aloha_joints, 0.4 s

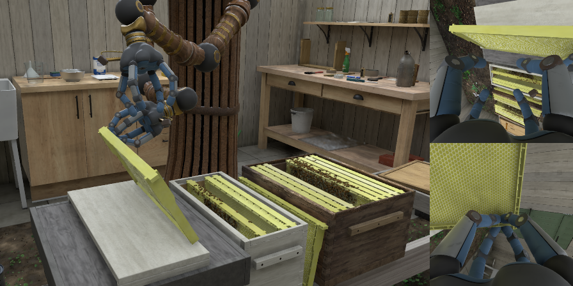R joints -21 28 -24 70 -58 -89 129, 809 -33 953, 69 -63 -36, -30 -70 65, 12, tips 0 -15 176, 11 -3 179, -3 17 176, -18 2 178. L joints -10 53 -10 66 -15 -108 101, 897 134 1084, 26 33 -91, 4 -94 -33, 95, tips 0 57 179, 58 0 179, 0 -58 179, -58 0 179. Torso joints 451. Camera 1973 600 1319, -93 -24 -28, -25 97 2
[-0.169, 0.917, -0.181, 1.152, -0.270, -1.878, 1.754, 0.49, 0.000, 0.057, 0.179, 0.058, 0.000, 0.179, 0.000, -0.058, 0.179, -0.058, 0.000, 0.179, -0.368, 0.495, -0.419, 1.225, -1.005, -1.546, 2.250, 0.06, 0.000, -0.015, 0.176, 0.011, -0.003, 0.179, -0.003, 0.017, 0.176, -0.018, 0.002, 0.178, 0.451]

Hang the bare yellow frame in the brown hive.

[-0.178, 0.930, -0.181, 1.120, -0.264, -1.845, 1.765, 0.49, 0.000, 0.058, 0.179, 0.058, 0.000, 0.179, 0.000, -0.058, 0.179, -0.058, 0.000, 0.179, -0.438, 0.504, -0.520, 1.041, -1.246, -1.622, 2.446, 0.00, 0.000, -0.009, 0.173, -0.005, 0.004, 0.169, 0.005, 0.008, 0.171, -0.006, -0.008, 0.171, 0.451]
